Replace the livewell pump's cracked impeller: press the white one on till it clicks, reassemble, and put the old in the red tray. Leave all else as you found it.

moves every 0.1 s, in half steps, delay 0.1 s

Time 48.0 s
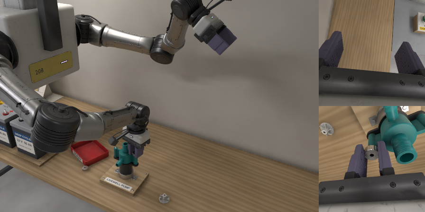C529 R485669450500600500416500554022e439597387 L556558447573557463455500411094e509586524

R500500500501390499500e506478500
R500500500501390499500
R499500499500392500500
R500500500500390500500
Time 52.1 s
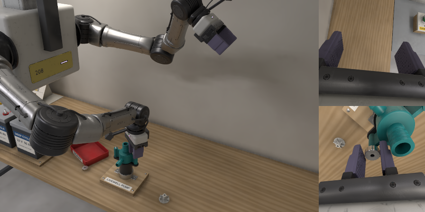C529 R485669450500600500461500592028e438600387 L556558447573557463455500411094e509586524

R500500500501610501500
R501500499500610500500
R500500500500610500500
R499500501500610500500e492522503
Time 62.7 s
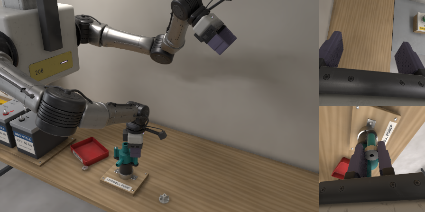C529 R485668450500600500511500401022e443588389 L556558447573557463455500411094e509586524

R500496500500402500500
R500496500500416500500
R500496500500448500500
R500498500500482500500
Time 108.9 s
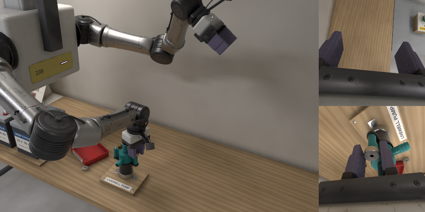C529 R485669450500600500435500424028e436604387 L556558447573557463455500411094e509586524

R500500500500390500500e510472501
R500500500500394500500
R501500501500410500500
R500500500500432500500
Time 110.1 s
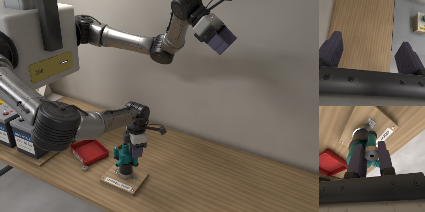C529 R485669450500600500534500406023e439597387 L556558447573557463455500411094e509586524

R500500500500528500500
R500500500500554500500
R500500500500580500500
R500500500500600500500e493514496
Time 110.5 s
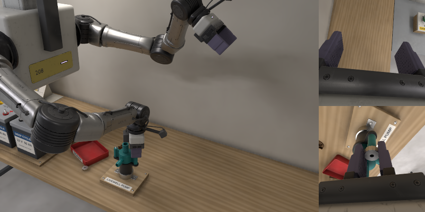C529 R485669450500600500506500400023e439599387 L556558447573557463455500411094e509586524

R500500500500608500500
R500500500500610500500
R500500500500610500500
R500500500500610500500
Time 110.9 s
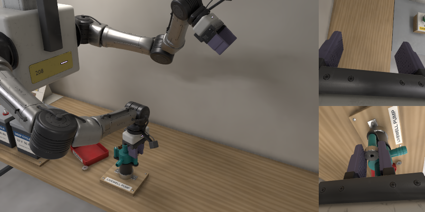C529 R485669450500600500431500428023e437603387 L556558447573557463455500411094e509586524

R500500500500610500500
R500500500500610500500e492518500
R500500500500610500500
R500500500500610500500
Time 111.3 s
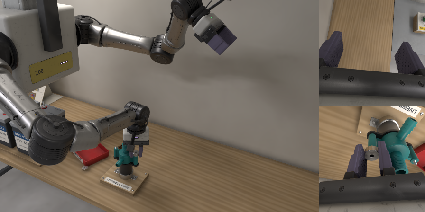C529 R485669450500600500400500503023e435608387 L556558447573557463455500411094e509586524

R500500500500610500500
R500500500500610500500
R500500500500610500500
R500500500500610500500
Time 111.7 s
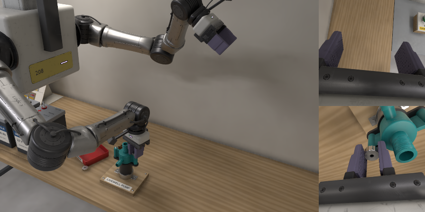C529 R485669450500600500435500576023e432615388 L556558447573557463455500411094e509586524

R501500499500610500500e489526509
R501500499500608500500
R501500499500610500500
R501500499500610500500
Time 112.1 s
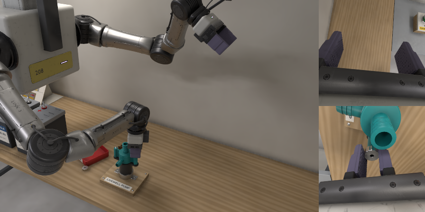C529 R485669450500600500512500599023e429621390 L556558447573557463455500411094e509586524

R501500499500610500500e486530515
R501500499500610500500
R501500499500610500500
R501500499500610500500
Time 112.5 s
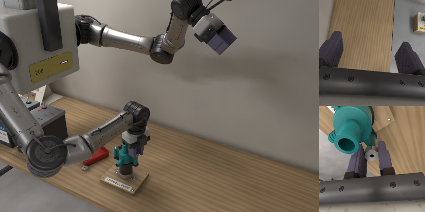C529 R485669450500600500582500557023e426629394 L556558447573557463455500411094e509586524

R501500499500610500500e487534523
R500500500500606500500
R500500500500590500500
R500500500500568500500
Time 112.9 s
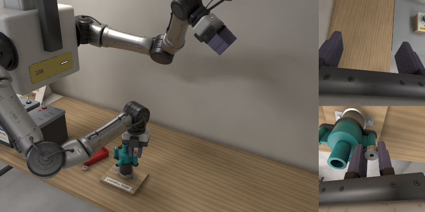C529 R485669450500600500598500480022e422637399 L556558447573557463455500411094e509586524

R500500500500538500500
hold
hold
R501500501500500500510
R501500501500500500506
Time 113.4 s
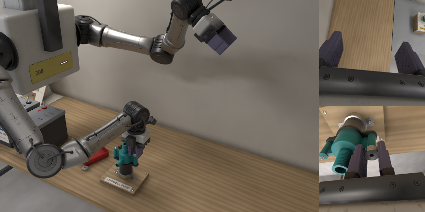C529 R485669450500600500590500457022e421640402 L556558447573557463455500411094e509586524

hold
hold
R500500500500494500500
R499500499500472500500
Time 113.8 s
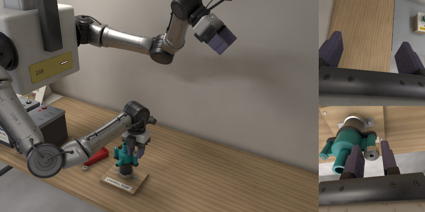C529 R485669450500600500590500457028e421640402 L556558447573557463455500411094e509586524

R499500499500446500500e510476480
R500498500500420500500
R501498499500400500500
R501500499500392500500
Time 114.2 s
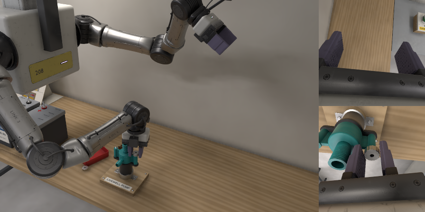C529 R485669450500600500600500494028e423636399 L556558447573557463455500411094e509586524

R500500500500392500500e519462474
R500500500500390500500
R500500500500390500500
R500500500500392500500
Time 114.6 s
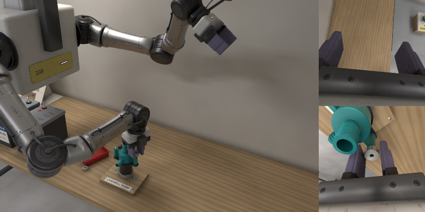C529 R485669450500600500571500570028e427628393 L556558447573557463455500411094e509586524

R500500500500390500500
R500498500500390500500e516462485
R500498500500390500500
R500500500500390500500
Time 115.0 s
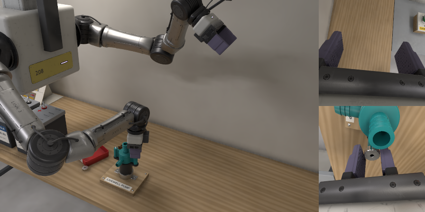C529 R485669450500600500496500600028e430620390 L556558447573557463455500411094e509586524

R500500500501390501500
R500500500500390500500
R501500499500390500500
R500500500500390500500e514466494
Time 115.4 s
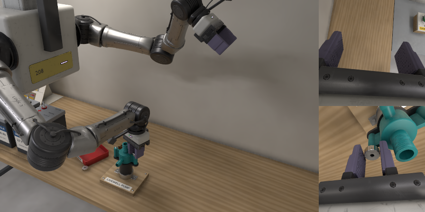C529 R485669450500600500423500564028e432614388 L556558447573557463455500411094e509586524

R500500500500390500500
R500498500500390500500
R500498500500392500500
R500500500500392500500
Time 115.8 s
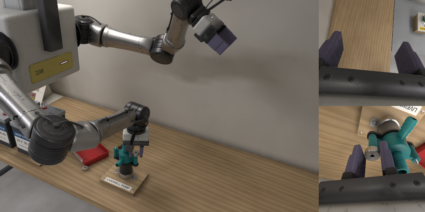C529 R485669450500600500401500486028e435608387 L556558447573557463455500411094e509586524

R500500500500390500500
R500500500500388500500e511472500
R500500500500390500500
R501500501500390500500
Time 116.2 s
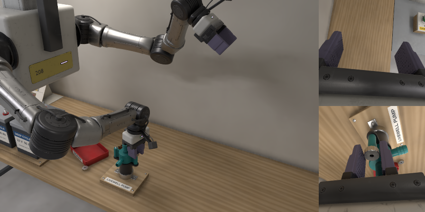C529 R485669450500600500435500424028e437602387 L556558447573557463455500411094e509586524

R499500501500394500500
R500498500500410500500
R500498500500432500500
R500500500500462500500
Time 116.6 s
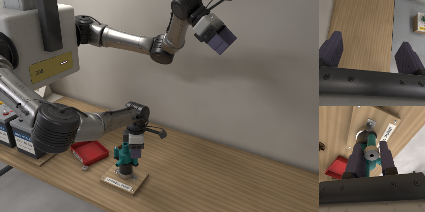C529 R485669450500600500517500402028e439598387 L556558447573557463455500411094e509586524

hold
R500500500500498500500
hold
hold
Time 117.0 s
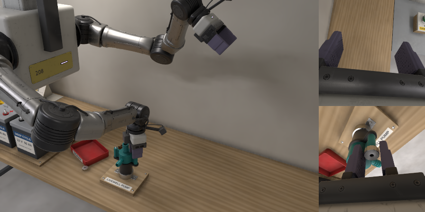C529 R485669450500600500534500406028e439598387 L556558447573557463455500411094e509586524

R500500500500502500472
hold
hold
hold
hold
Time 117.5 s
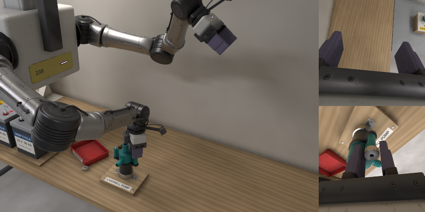C529 R485669450500600500534500406028e439598387 L556558447573557463455500411094e509586524

hold
R500500500500504500500
R500500500500526500500e500498500
R500500500500554500500
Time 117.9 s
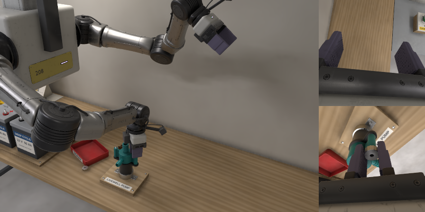C529 R485669450500600500532500405022e439598387 L556558447573557463455500411094e509586524

R500500500500580500500
R500500500500600500500
R500500500500608500500
R500500500500610500500
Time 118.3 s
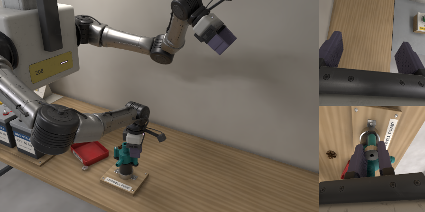C529 R485669450500600500476500403022e438600387 L556558447573557463455500411094e509586524

R500500500500610500500e493516499
R500500500500610500500
R500500500500610500500
R500500500500610500500
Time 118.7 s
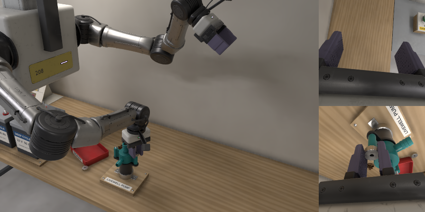C529 R485669450500600500412500453022e436605387 L556558447573557463455500411094e509586524

R500500500500608500500
R500500500500608500500
R500500500500610500500
R500500500500610500500e490522505
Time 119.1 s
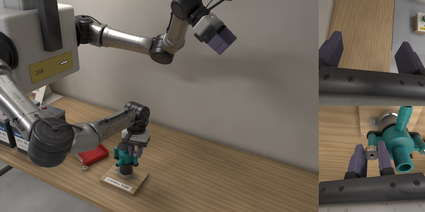C529 R485669450500600500406500533022e434611387 L556558447573557463455500411094e509586524

R500500500500610500500
R500500500500610500500
R500500500500610500500
R501500499500610500500
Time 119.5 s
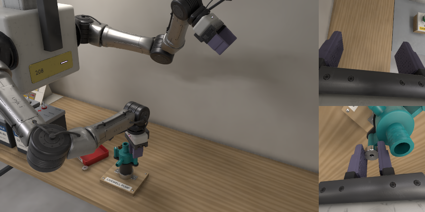C529 R485669450500600500461500592022e431617389 L556558447573557463455500411094e509586524

R501500499500610500500e489528512
R501500499500610500500
R501500499500610500500
R501500499500610500500
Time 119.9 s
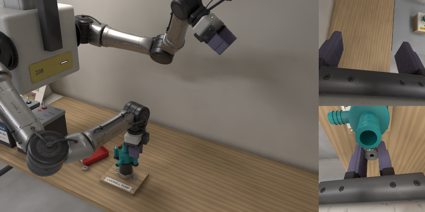C529 R485669450500600500543500590022e428624391 L556558447573557463455500411094e509586524

R501498499500610500500e488532519
R501498499500610500500
R501498499500610500500
R501498499500606500500e485532525
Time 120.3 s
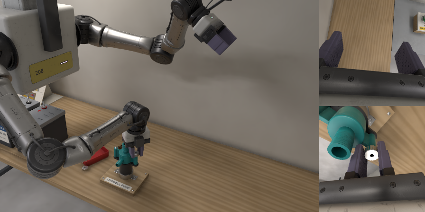C529 R485669450500600500596500529022e425632396 L556558447573557463455500411094e509586524

R501498499500590500500
R501498499500568500500
R501498499500538500500
hold
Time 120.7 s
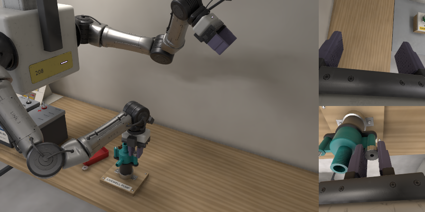C529 R485669450500600500593500462022e422639401 L556558447573557463455500411094e509586524

hold
R501498499500498500510
R501498499500498500506
hold
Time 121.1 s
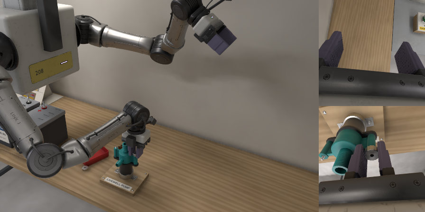C529 R485669450500600500590500457022e421639401 L556558447573557463455500411094e509586524

hold
R499500501501494501500
R499502501501470501500
R500502500500442500500e510478480
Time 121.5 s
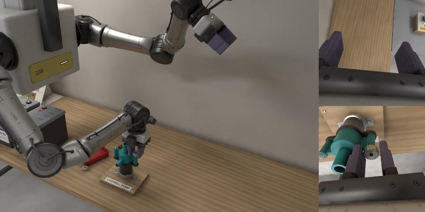C529 R485669450500600500592500462028e421639401 L556558447573557463455500411094e509586524

R500500500499416499500
R500498500500398500500
R500500500501392501500
R500500500500390500500e517460475
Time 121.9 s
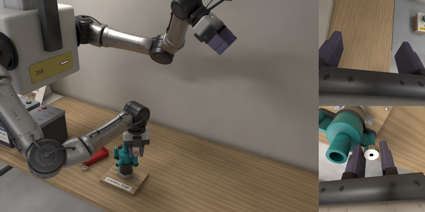C529 R485669450500600500599500517028e424633397 L556558447573557463455500411094e509586524

R500500500500390500500
R500500500500390500500
R499500501501392501500
R500498500500392500500
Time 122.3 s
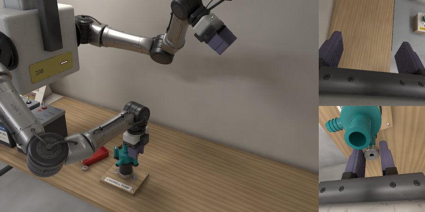C529 R485669450500600500544500590028e428625392 L556558447573557463455500411094e509586524

R501500499500390500500e516462485
R500500500500390500500
R500500500500390500500
R499500501500390500500
